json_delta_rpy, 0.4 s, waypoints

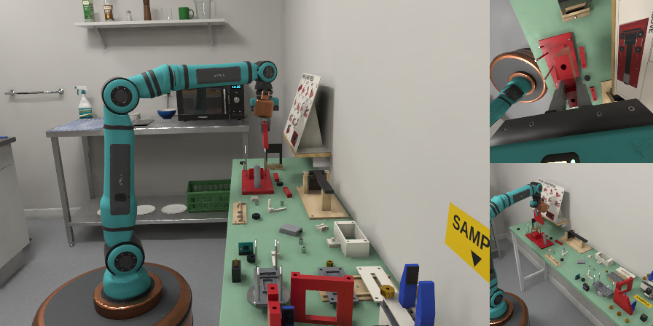R 568 317 216, 0 0 -100, 98 18 0, 18. Camera 761 -1204 490, -17 95 -26, 98 17 -3

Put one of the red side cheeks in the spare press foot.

{"arm": {"position": {"x": 0.2, "y": -0.1, "z": -70.8}, "grip": 0.00}}
